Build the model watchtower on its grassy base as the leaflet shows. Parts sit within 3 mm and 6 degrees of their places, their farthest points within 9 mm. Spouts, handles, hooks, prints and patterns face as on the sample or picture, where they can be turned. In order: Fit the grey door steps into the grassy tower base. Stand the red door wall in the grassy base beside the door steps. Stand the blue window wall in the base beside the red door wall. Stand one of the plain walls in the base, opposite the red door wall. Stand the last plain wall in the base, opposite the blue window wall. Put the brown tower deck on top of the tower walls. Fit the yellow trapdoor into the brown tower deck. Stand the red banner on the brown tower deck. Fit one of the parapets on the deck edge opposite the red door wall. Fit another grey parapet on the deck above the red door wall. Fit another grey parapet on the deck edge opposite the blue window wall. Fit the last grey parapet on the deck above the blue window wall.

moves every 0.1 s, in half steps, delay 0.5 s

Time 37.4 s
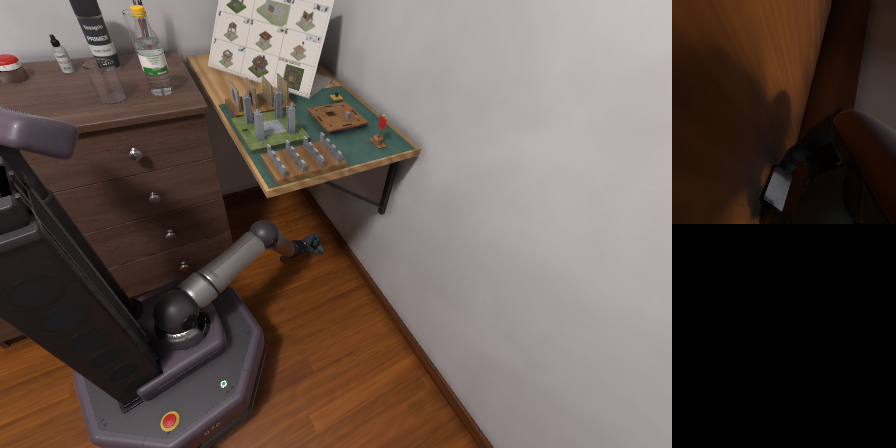C547 R513823509578561511487500599015t515526624i515568625m507544566r490541558l479540553e462714432

R500476500
hold
hold
hold
hold
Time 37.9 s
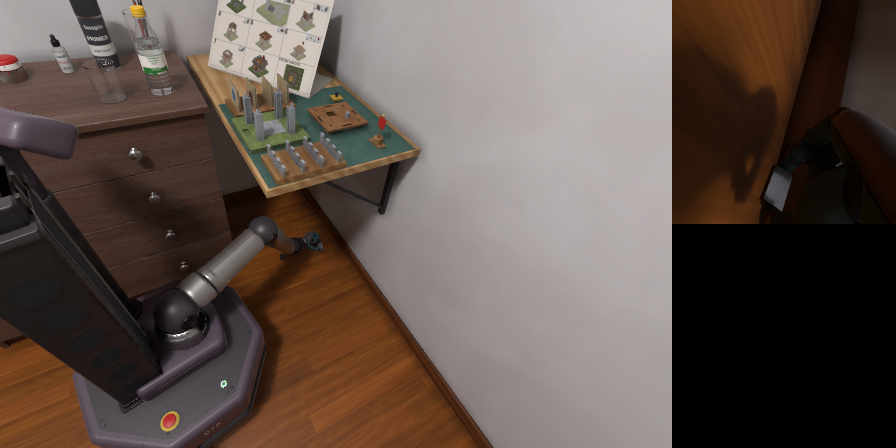C547 R513817509578561511487500599015t515526624i515568625m507544563r490542556l478541551e462708432

R506490485503502508500
R511480469506506517500e541472465
R521468449512510528500
R524462435516514535500
R528458427518516540500
R529458423519516542500
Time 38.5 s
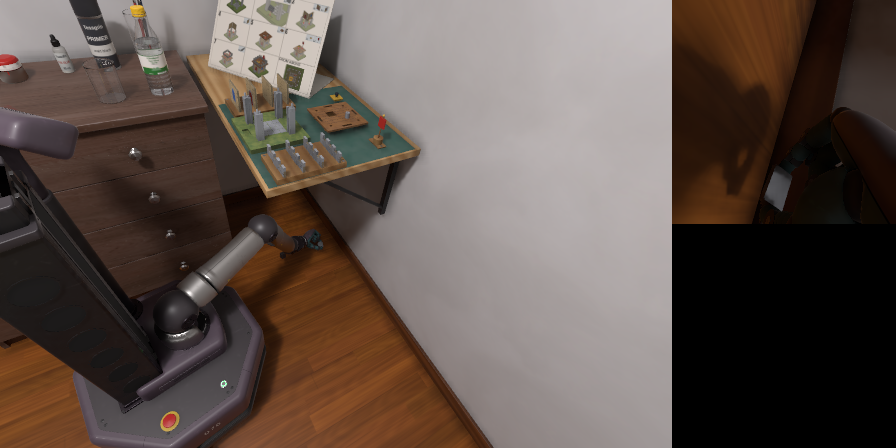C547 R513816509578562511487499599015t515526624i515568625m506545563r490542556l478542551e462706432

R531458422519516544500
R531460422519516544500
R531458422519516544500
R530460420519514544500
R530460420519516542500
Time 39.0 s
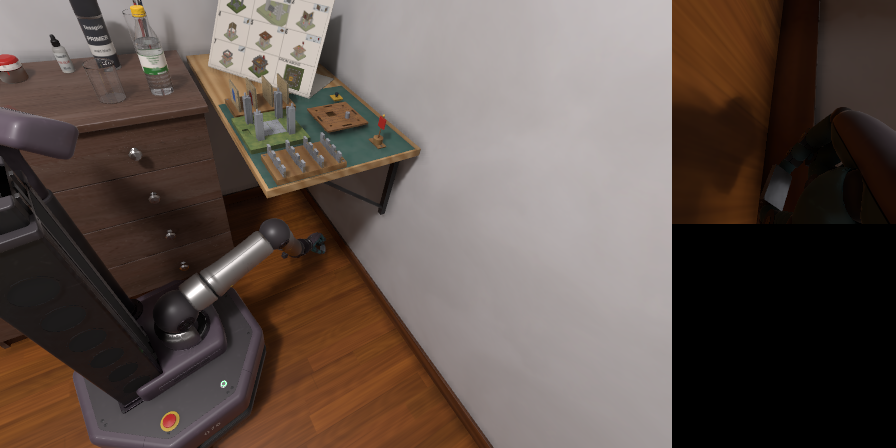C547 R517809496562578511498487599015t515526624i515568625m506545563r490542556l478542551e477696416

R532462420519516542500
R531462422519516542500
R532464420519516544500
R530464420519514544500
R532464420519516544500
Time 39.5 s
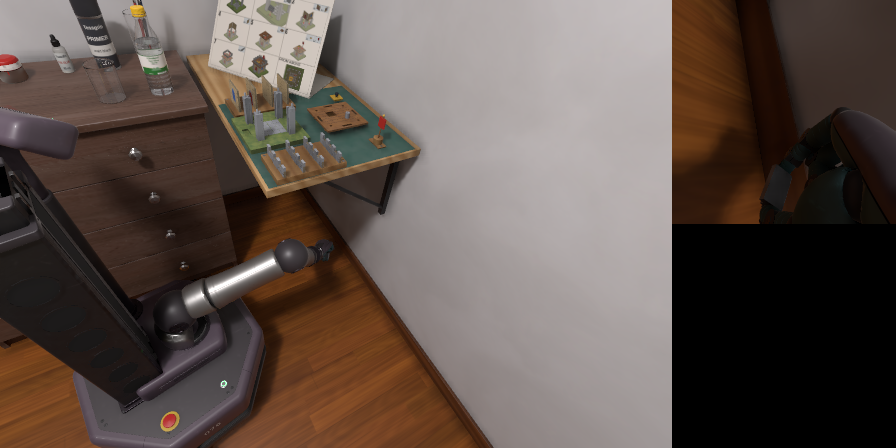C547 R522802480537591517515476596015t515526624i515568625m506545563r490542556l478542551e491692389

R532464420519516542500
R532466420519516542500
R530468420519516542500
R530470420519516544500
R530470420521516544500
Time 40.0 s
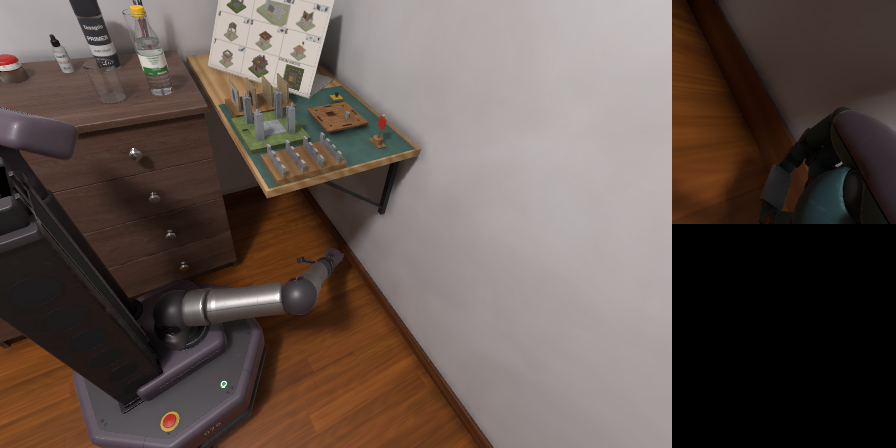C547 R527795464510596527534471590015t515526624i515568625m506545563r490542556l478542551e498698358

R529470418521516544500e478534417
R529472418519514542500
R530472420519514542500
R528474421519516542500
R527474419519516544500
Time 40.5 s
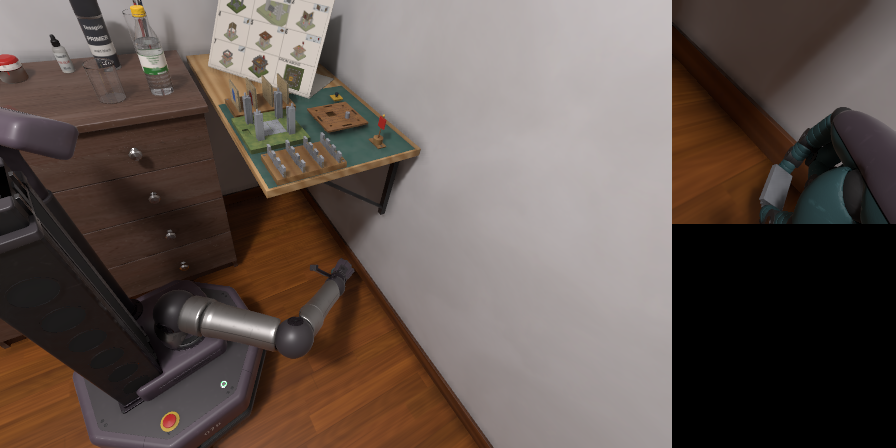C547 R532788448485591540553473581015t515526624i515568625m506545563r490542556l478542551e495706335

R527474419519516544500
R527476419519516542500
R526476421519516542500
R527478423518514540500
R524480433516512535500
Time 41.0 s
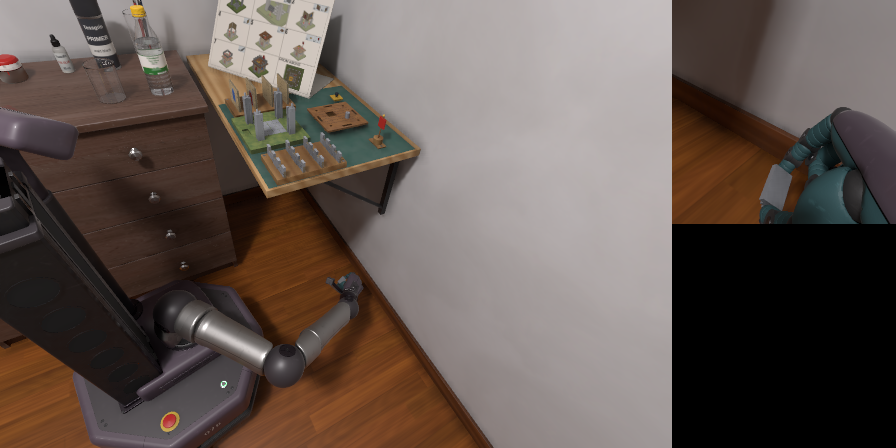C547 R537782432465576554568481571015t515526624i515568625m506545563r490542556l478542551e490710321

R517486446512510528500
R510490467508506518500
hold
hold
hold
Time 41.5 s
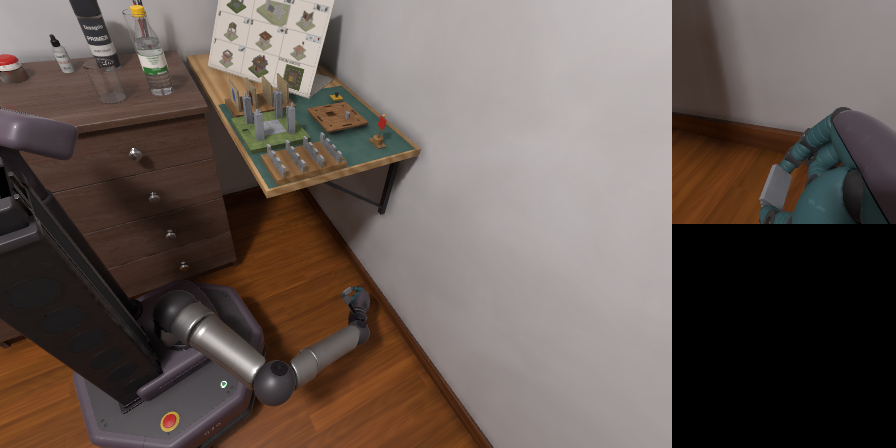C547 R543777416452556567579495561015t515526624i515568625m506545563r490542556l478542551e486713313

hold
hold
R498496501
R498490501e500490500
R500480500e500482500
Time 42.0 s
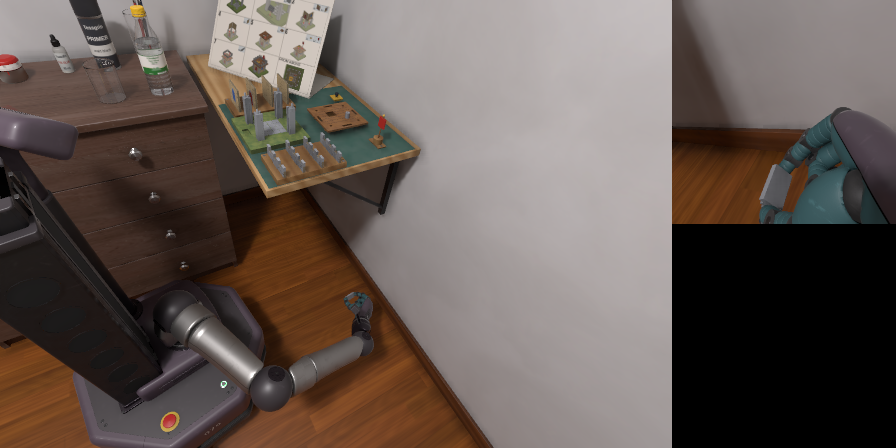C547 R544776412449549571581499559015t515526624i515568625m506545563r490542556l478542551e485714312

R500472500t500508498r499501499e500474500
R500464500e500468500
R500456500e499460498
R500448500e499450498
R498440501e499442498
R498434501e499436498
R498430501e499434498
R500428500e499432498
